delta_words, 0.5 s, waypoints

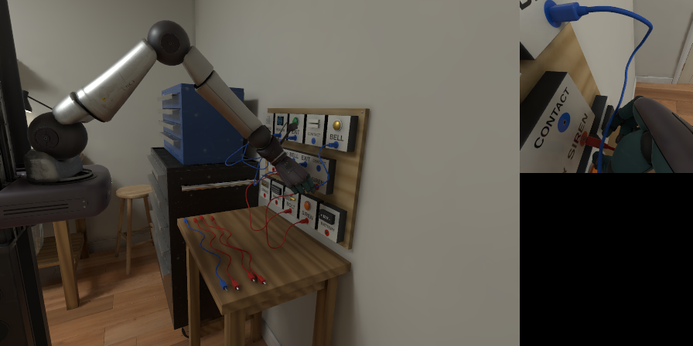R 171 235 825, 53 70 48, 45 24 -86, 11, tips 16 28 124, 15 65 124, 6 43 73, -10 41 63, -22 40 58. Base. Camera 456, 1 23 97, 100 -4 0

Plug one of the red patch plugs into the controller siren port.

R left 4 down 1 near 3 tipaway 0 close 1t500501501i500500501m500501502r500500502l500500501 B500500500
